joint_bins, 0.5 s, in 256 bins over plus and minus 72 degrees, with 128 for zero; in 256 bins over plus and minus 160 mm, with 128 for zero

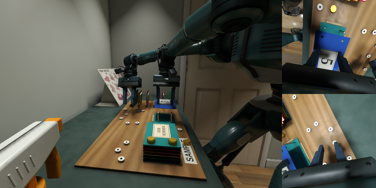R joints 86 50 -99 87 -79 62 -23, 533 -219 721, 11 34 -94, 84 -54 -9, 31. L joints 93 -12 -103 79 95 -77 -19, 374 -149 731, 1 -1 -100, 95 -32 2, 50. Torso joints 217. Base. Camera 578 390 887, -17 -96 -21, -98 17 0

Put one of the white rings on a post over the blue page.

125 128 126 129 119 119 130 72 127 128 128 127 129 127 128 104 128 128 128 128
